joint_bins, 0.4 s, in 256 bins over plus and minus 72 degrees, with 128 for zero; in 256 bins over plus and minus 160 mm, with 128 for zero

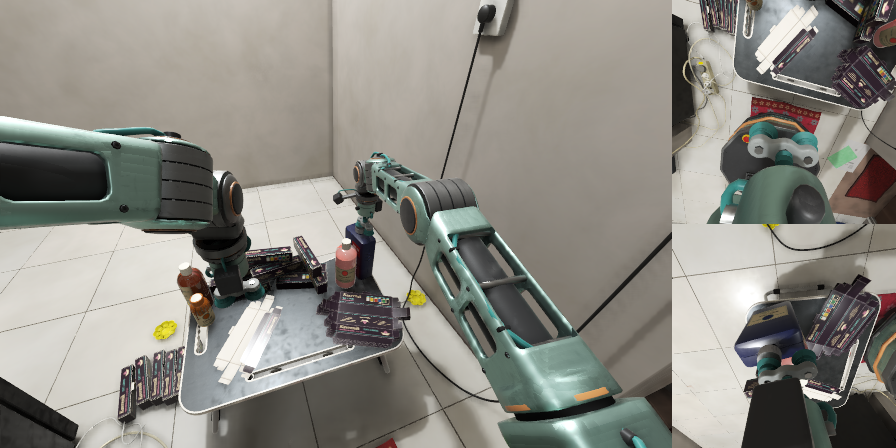R joints 108 5 -4 38 -5 -69 79, 740 -315 469, 0 0 -100, -99 -17 0, 40. L joints 153 0 43 106 29 -50 17, 457 38 617, 0 0 -100, 0 -100 0, 40. Torso joints 170. Camera 133 -27 986, 76 -24 -60, -31 -95 0

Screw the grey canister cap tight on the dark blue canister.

114 133 123 99 95 115 76 255 128 128 128 128 128 128 128 255 128
